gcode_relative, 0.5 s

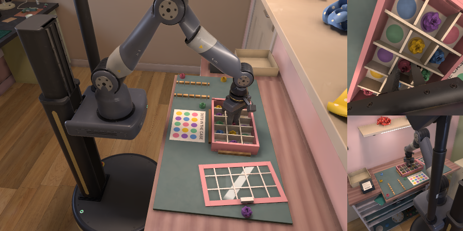R 555 -25 44, 0 0 -100, -72 -70 0, 28. Base. Camera 391 -794 734, -8 75 -66, 99 10 0

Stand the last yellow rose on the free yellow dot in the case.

G91 G1 X-1.8 Y26.2 Z36.3
